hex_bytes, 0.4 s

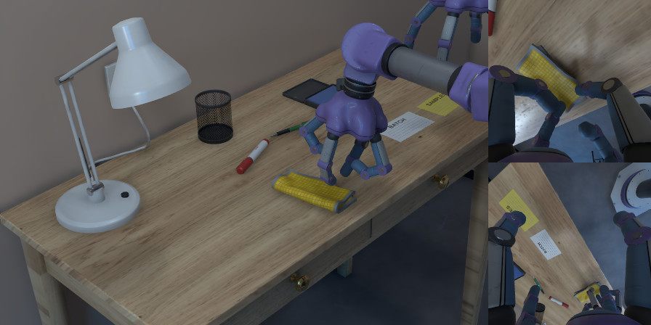R 410 706 1552, 0 100 0, -53 0 -85, 195, tips 0 -110 179, 109 0 179, 0 109 179, -109 0 179. L 145 865 1361, -19 98 -1, 62 13 78, 30, tips 0 27 177, 34 0 132, 0 -23 177, -34 0 132. Camera 917, -2 52 85, 100 5 0

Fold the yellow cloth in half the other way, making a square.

8008008008008008000008008008008008008008008008008008008007EE7EA7EE7F57E171FCB1800800800800800800800796804800800800
